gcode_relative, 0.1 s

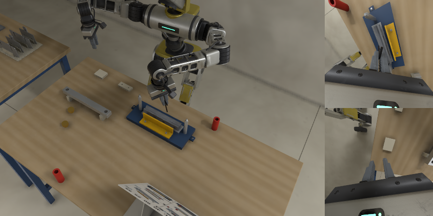R 300 -342 172, -3 8 -100, 95 31 0, 24. L 509 170 182, -14 11 -98, 73 -66 -18, 4. Base. Camera 1251 502 1119, -58 -27 -77, -43 90 1

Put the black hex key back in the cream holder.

T1 G91 G1 X2.1 Y22.5 Z0.6 A3.2 B0.8 C-1.5 S24.4
T2 G91 G1 X-17.2 Y-12.1 Z2.1 A1.3 B2.5 C10.8 S0.3
